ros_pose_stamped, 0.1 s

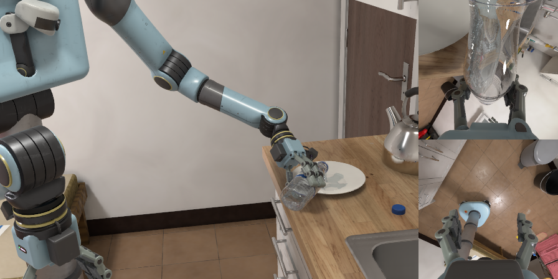R 516 -241 189, 0 0 -100, 0 -100 0, 104. L 493 435 62, 74 -45 -51, 61 11 79, 57. Camera 1047 -493 644, -63 68 -37, 75 66 -8
right_pose: {position: {x: 0.5159, y: -0.2408, z: 0.1892}, orientation: {x: 1.000, y: 0.000, z: 0.000, w: 0.000}}
right_gripper: {position: 0.1040}
left_pose: {position: {x: 0.4932, y: 0.4355, z: 0.0616}, orientation: {x: 0.651, y: 0.575, z: 0.147, w: 0.474}}
left_gripper: {position: 0.0570}

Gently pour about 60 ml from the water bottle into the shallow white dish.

right_pose: {position: {x: 0.5156, y: -0.2409, z: 0.1893}, orientation: {x: 1.000, y: 0.000, z: 0.000, w: 0.000}}
left_pose: {position: {x: 0.4925, y: 0.4355, z: 0.0621}, orientation: {x: 0.651, y: 0.575, z: 0.147, w: 0.473}}
left_gripper: {position: 0.0525}
